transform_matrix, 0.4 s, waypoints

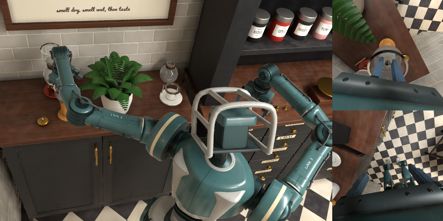R 415 38 278, 0 0 -100, 0 -100 0, 110. L 37 745 164, -2 0 -100, -100 -3 2, 22. Base. Camera -652 -120 1315, 59 30 -75, 58 -80 14
right matrix: 1.000 -0.002 0.000 0.415 -0.002 -1.000 0.000 0.038 0.000 0.000 -1.000 0.278; gripper: 0.110
left matrix: 0.030 -0.999 -0.016 0.037 -1.000 -0.030 0.001 0.745 -0.002 0.016 -1.000 0.164; gripper: 0.022
base: 0.000 0.000 0.000

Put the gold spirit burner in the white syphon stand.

right matrix: 1.000 -0.002 0.001 0.415 -0.002 -1.000 0.000 0.038 0.001 0.000 -1.000 0.278
left matrix: 0.030 -0.999 -0.016 0.037 -1.000 -0.030 0.001 0.745 -0.002 0.016 -1.000 0.178
